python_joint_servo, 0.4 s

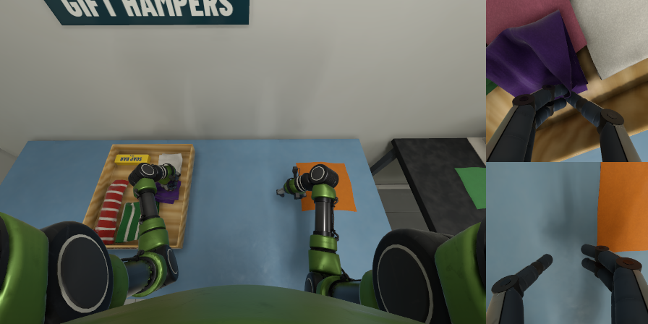R joints 10 -10 106 40 -97 83, 416 -205 101, 9 -1 -100, 0 -100 1, 42, tips 0 -30 146, 12 29 146, -12 29 146. L joints 24 0 86 37 -67 113, 490 331 46, 1 -1 -100, 82 -57 1, 0, tips 0 7 144, 12 -7 145, -12 -7 145. Torso joints 761. Base. Head 0 60. Camera 99 0 950, 49 0 -87, 0 -100 0
right.servo_j([0.170, -0.169, 1.842, 0.701, -1.690, 1.445])
right.gripper.move(0.042)
right.move_thumb(0.000, -0.030, 0.146)
right.move_index(0.012, 0.029, 0.146)
right.move_middle(-0.012, 0.029, 0.146)
left.servo_j([0.414, 0.008, 1.497, 0.651, -1.170, 1.966])
left.gripper.move(0.000)
left.move_thumb(0.000, 0.007, 0.144)
left.move_index(0.012, -0.007, 0.145)
left.move_middle(-0.012, -0.007, 0.145)
torso.move(0.761)
base.move(0.000, 0.000, 0.000)
head.move(-0.001, 1.052)

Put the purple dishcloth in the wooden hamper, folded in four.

right.move_thumb(0.000, -0.029, 0.146)
right.move_index(0.012, 0.028, 0.146)
left.servo_j([0.406, 0.016, 1.513, 0.643, -1.184, 1.988])
left.move_thumb(0.000, 0.005, 0.143)
left.move_index(0.012, -0.005, 0.144)
left.move_middle(-0.012, -0.006, 0.144)
head.move(-0.002, 1.051)
